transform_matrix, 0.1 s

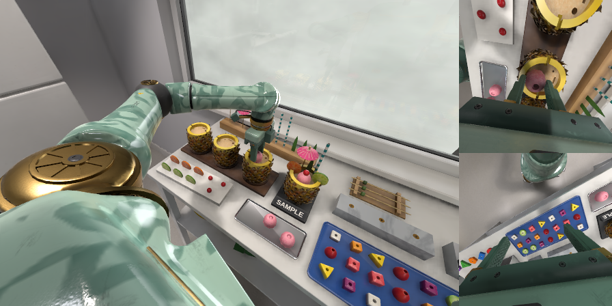R 375 -165 251, 0 1 -100, 0 100 1, 110. L 470 365 144, 1 0 -100, 96 27 1, 39. Base. Head 52 42. Camera 108 66 569, 46 58 -68, 78 -62 0
right matrix: -1.000 0.000 0.001 0.375 0.000 1.000 0.008 -0.165 -0.001 0.008 -1.000 0.251; gripper: 0.110
left matrix: -0.266 0.964 0.012 0.470 0.964 0.266 -0.003 0.365 -0.006 0.010 -1.000 0.144; gripper: 0.039
base: 0.000 0.000 0.000
head: 0.901 0.741

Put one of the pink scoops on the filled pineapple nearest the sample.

left matrix: -0.266 0.964 0.011 0.470 0.964 0.266 -0.003 0.365 -0.006 0.010 -1.000 0.135; gripper: 0.054
head: 0.899 0.741
